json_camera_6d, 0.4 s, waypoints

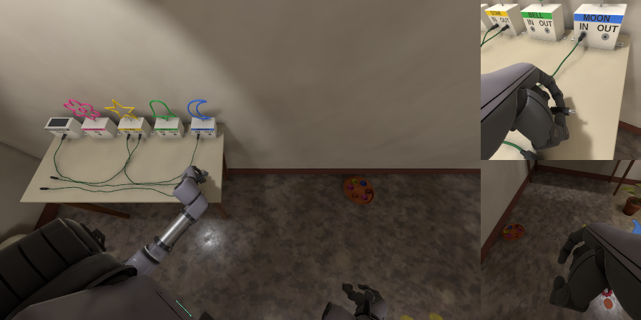R 363 406 573, -8 -2 100, 96 28 8, 10, tips 15 29 109, 22 64 110, 5 44 74, -11 40 66, -27 38 60. L -180 75 843, 38 20 90, 69 59 -42, 0, tips 14 -35 108, 22 -55 108, 5 -45 62, -12 -44 55, -28 -40 50. Base. Head 36 64. Camera 831, 0 -44 -90
{"right": {"position": [0.363, 0.406, 0.573], "rotation": [0.279, -0.960, 0.008, 0.957, 0.279, 0.080], "gripper": 0.010, "thumb": [0.015, 0.029, 0.109], "index": [0.022, 0.064, 0.110], "middle": [0.005, 0.044, 0.074], "ring": [-0.011, 0.040, 0.066], "little": [-0.027, 0.038, 0.060]}, "left": {"position": [-0.180, 0.075, 0.843], "rotation": [0.622, -0.778, -0.086, 0.686, 0.595, -0.419], "gripper": 0.000, "thumb": [0.014, -0.035, 0.108], "index": [0.022, -0.055, 0.108], "middle": [0.005, -0.045, 0.062], "ring": [-0.012, -0.044, 0.055], "little": [-0.028, -0.040, 0.050]}, "base": [0.000, 0.000, 0.000], "head": [0.633, 1.118]}

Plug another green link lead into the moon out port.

{"right": {"position": [0.363, 0.406, 0.573], "rotation": [0.279, -0.960, 0.008, 0.957, 0.279, 0.081], "gripper": 0.010, "thumb": [0.015, 0.029, 0.108], "index": [0.022, 0.064, 0.110], "middle": [0.005, 0.044, 0.074], "ring": [-0.012, 0.040, 0.066], "little": [-0.027, 0.038, 0.060]}, "left": {"position": [-0.173, 0.026, 0.852], "rotation": [0.258, -0.964, 0.055, 0.918, 0.227, -0.324], "gripper": 0.000, "thumb": [0.020, -0.058, 0.094], "index": [0.020, -0.036, 0.094], "middle": [0.005, -0.046, 0.062], "ring": [-0.012, -0.043, 0.056], "little": [-0.027, -0.040, 0.051]}, "base": [0.000, 0.000, 0.000], "head": [0.633, 1.118]}
